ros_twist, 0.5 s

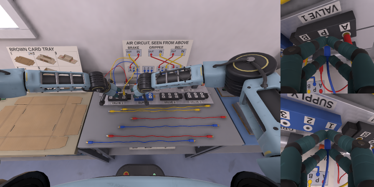R 537 12 89, 43 17 -88, -36 93 1, 0, tips 19 -7 131, 19 6 131, -19 10 132, -19 -8 131. L 536 155 88, 42 -13 -90, 32 95 1, 0, tips 19 5 131, 19 -7 131, -19 -9 131, -19 10 132. Base. Head 0 53. Camera 129 1 626, 60 0 -80, 0 -100 0

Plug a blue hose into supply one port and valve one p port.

right_twist: {linear: {x: 0.000, y: 0.000, z: -0.019}, angular: {x: 0.01, y: 0.00, z: 0.00}}
right_gripper: {position: 0.000}
right_thumb: {thumb_x: 0.000, thumb_y: 0.000, thumb_z: 0.000}
right_index: {index_x: 0.000, index_y: 0.000, index_z: 0.000}
right_middle: {middle_x: 0.000, middle_y: 0.000, middle_z: 0.000}
right_ring: {ring_x: 0.000, ring_y: 0.000, ring_z: 0.000}
left_twist: {linear: {x: 0.000, y: 0.000, z: -0.020}, angular: {x: 0.00, y: 0.00, z: 0.00}}
left_gripper: {position: 0.000}
left_thumb: {thumb_x: 0.000, thumb_y: 0.000, thumb_z: 0.000}
left_index: {index_x: 0.000, index_y: 0.000, index_z: 0.000}
left_middle: {middle_x: 0.000, middle_y: 0.000, middle_z: 0.000}
left_ring: {ring_x: 0.000, ring_y: 0.000, ring_z: 0.000}
cmd_vel: {linear: {x: 0.000, y: 0.000}, angular: {z: 0.000}}
head: {pan: 0.00, tilt: 0.00}
